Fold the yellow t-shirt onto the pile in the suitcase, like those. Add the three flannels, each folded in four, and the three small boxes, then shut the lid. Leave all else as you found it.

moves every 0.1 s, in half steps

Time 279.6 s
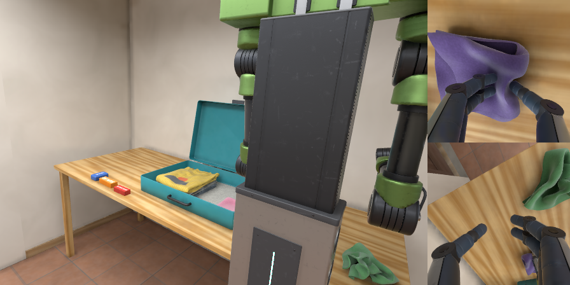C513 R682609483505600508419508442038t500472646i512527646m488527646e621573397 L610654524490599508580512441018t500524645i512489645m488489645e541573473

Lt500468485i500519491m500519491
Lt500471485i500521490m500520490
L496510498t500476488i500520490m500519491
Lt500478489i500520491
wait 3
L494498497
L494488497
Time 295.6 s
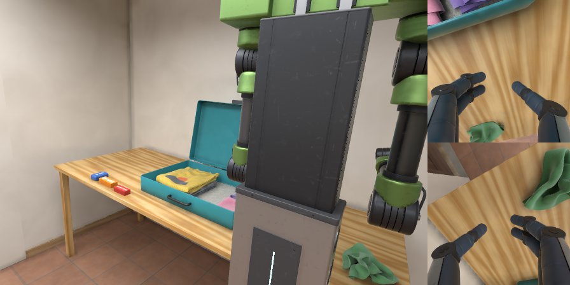C513 R682609483505600507419508442038t500472646i512527646m488527646e621573397 L600619540509600497584494555042t500530646i512471647m488471647e531573462

L592514416494522494500
L584512426494518494500
L569512436497516495500
L546508457497510495500
L524504474
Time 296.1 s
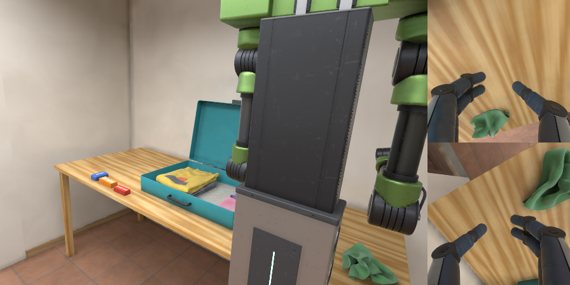C513 R683609483505600507419508442038t500472646i512527646m488527646e621573397 L616621526511599493589493544043t500531646i512471647m488471647e531573463

hold
hold
hold
hold
B496500500
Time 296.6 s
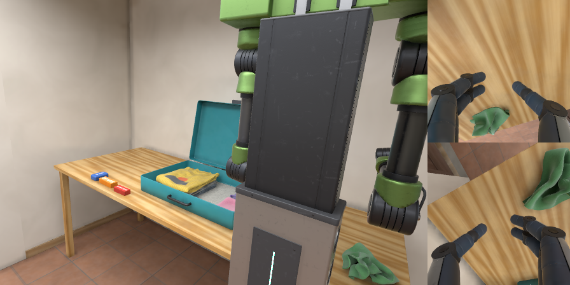C513 R682609483505600507419508442038t500472646i512527646m488527646e621573397 L617622525512599492590493543043t500531646i512471647m488471647e531573463

B486499500
B472499501
B458498501
B447498501
B440498502
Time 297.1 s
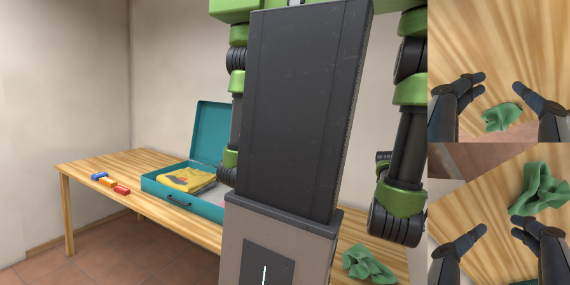C513 R672609466505600507419508442038t500472646i512527646m488527646e612573382 L606622508512599492590493544043t500531646i512471647m488471647e521573449

B439498502
B442497502
B450497501
B461498501
B475499500
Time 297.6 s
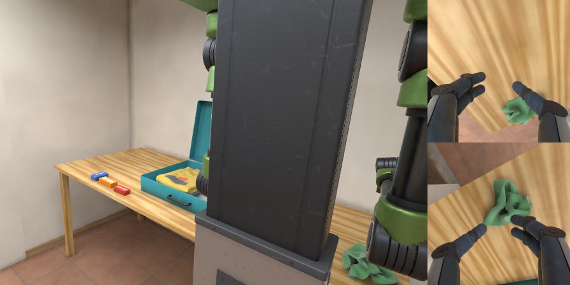C513 R657609444505600508419509442038t500472646i512527646m488527646e598573360 L591621485512599493589492544043t500531646i512471647m488471647e507573425

L503502505 B489500500
hold
hold
hold
hold
